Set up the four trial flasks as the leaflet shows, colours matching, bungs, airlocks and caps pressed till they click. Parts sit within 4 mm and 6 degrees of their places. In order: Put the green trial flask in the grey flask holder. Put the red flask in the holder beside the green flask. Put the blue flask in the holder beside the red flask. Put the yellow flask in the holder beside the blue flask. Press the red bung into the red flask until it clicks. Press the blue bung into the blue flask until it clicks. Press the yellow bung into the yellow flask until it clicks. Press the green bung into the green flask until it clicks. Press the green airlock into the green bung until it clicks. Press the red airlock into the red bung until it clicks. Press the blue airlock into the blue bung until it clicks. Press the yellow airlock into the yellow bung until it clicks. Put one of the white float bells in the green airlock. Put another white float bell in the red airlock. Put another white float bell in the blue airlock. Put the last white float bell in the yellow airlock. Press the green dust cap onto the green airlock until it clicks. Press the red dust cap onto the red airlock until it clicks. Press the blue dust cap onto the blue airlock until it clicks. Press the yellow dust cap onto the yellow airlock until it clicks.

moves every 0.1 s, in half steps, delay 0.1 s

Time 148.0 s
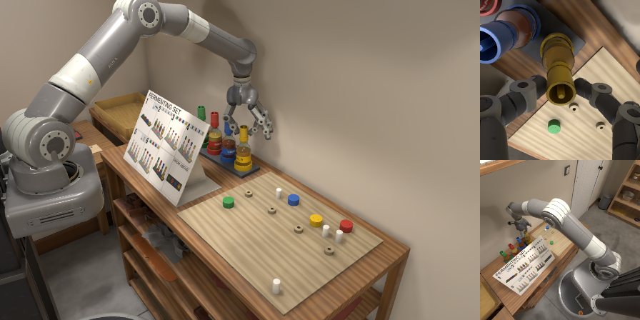C531 R498658569504600499598496479029t500473675i530594676m500525677r470595676e429549509

R500500500t500493500i500510495m500507500r500510495
Rt500492500i500517491m500507500r500517491
Rt500494501i500517491r500517490
R500494500i500516489r500516489
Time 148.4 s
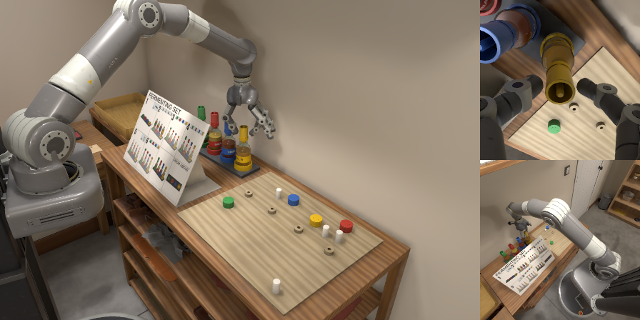C531 R498659569504600499598496479042t500466675i530606671m500531677r470607670e429549509

R500470500i500514489r500513490
R503448494t500504500i500512490m500496500r500512491
R512442474500496500500t500505500m500496501
R526452449500492500500
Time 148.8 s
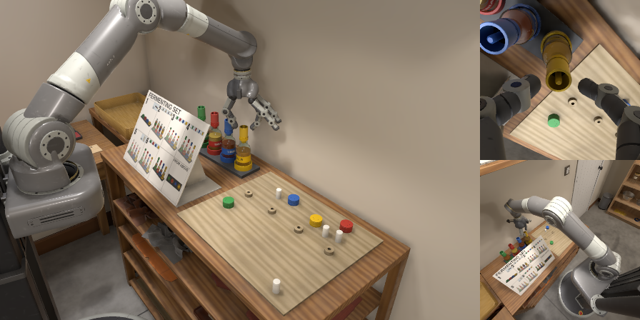C531 R499651568504600499598496479042t500466676i530622659m500531678r470623658e428547507

R541480427500484500500t500504499i500501500m500495499r500499501
R547508414500476500500t500511497i500497503m500484495r500495504
R550520410500472500500t500501500i500500501m500499500r500499500
R552522411498472500500r500501499
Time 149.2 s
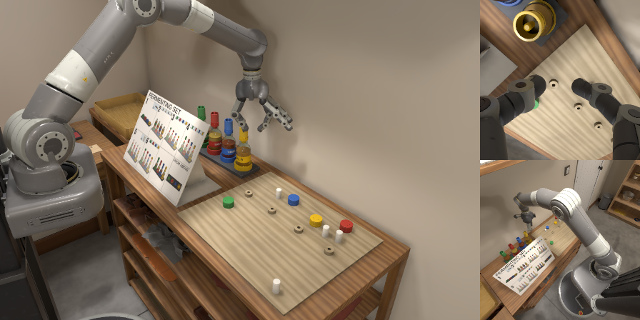C531 R508648552504600500600496494024t500473674i530623658m500521676r470622659e431541498

R554524411498472500500i500502498m500508503
R555530415500472500500m500504501
R558538422500476500500
R555550431500482498500
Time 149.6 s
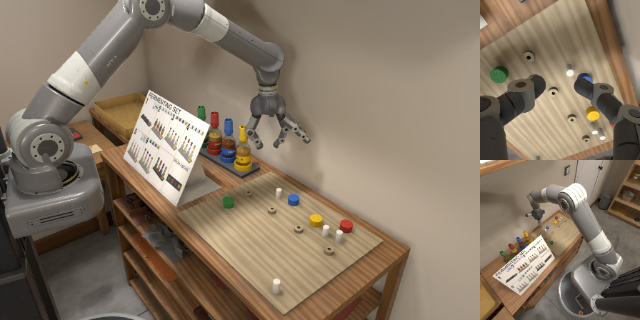C531 R520654532504600501599496516034t500471675i530624657m500528678r470624657e439540489

R544570452500490498500
R527584470
R512574486
R505552497
